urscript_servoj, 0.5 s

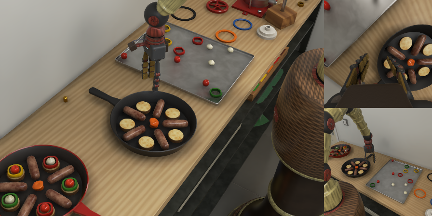R joints 11 34 35 76 0 35 144, 647 -116 92, 0 0 -100, -42 91 0, 62. Torso joints 411. Base. Camera 620 1237 1226, -1 -73 -68, -100 -5 7
servoj([0.1894, 0.6006, 0.6066, 1.3225, 0.0069, 0.6073, 2.5138])
rq_move(136)
set_torso([0.411])
set_base([0.000, 0.000, 0.0000])

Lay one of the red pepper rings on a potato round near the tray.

servoj([0.3906, 0.5913, 0.6079, 1.3318, 0.0060, 0.6113, 2.3313])
set_base([0.000, 0.000, 0.0003])
